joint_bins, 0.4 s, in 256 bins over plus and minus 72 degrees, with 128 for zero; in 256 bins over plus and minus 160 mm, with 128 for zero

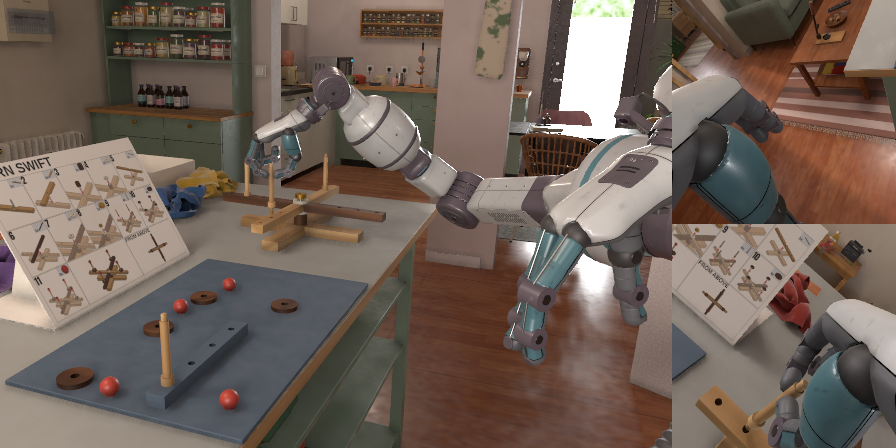R joints 14 72 62 99 61 -89 17, 536 -817 1026, 7 -5 -100, 85 -52 9, 0, tips 24 44 132, 28 70 135, 9 56 78. L joints 145 54 -75 132 82 -97 77, 585 138 1089, 0 0 -100, -100 0 0, 119, tips 21 14 152, 30 -130 154, 6 -130 154. Torso joints 274. Base. Camera 1025 495 1331, -43 -86 -28, -90 44 3

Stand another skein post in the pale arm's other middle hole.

125 127 129 128 128 130 128 1 129 128 129 128 128 128 128 128 128 128 128 128 128 128 128 128 255 128 128 128 128 128 128 128 128 128 128 128 128 128
